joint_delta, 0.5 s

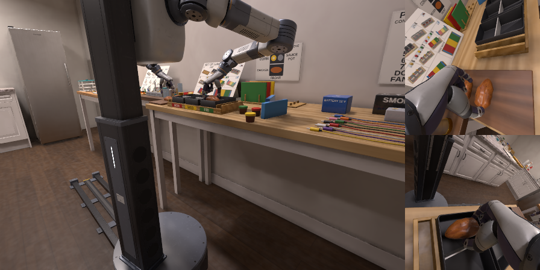R joints 67 39 -89 105 106 -66 -72, 382 -68 929, -2 1 -100, -62 78 2, 33, tips 15 14 124, 15 80 125, 6 45 63, -10 42 56, -22 42 51. L joints 54 69 -67 81 113 -57 -65, 530 399 934, 0 1 -100, -47 88 1, 45, tips 15 -6 125, 15 -88 125, 6 -44 74, -10 -40 66, -21 -40 59. Torso joints 784. Base. Camera -541 -670 1069, 77 56 -30, 58 -82 -4

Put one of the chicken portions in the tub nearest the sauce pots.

R464490490470473524475485t502514499i501488499m500500500r500500501l501499501 L500500500499500500500499t500501500i500499500m500500499r500500500l500500500 B500500500
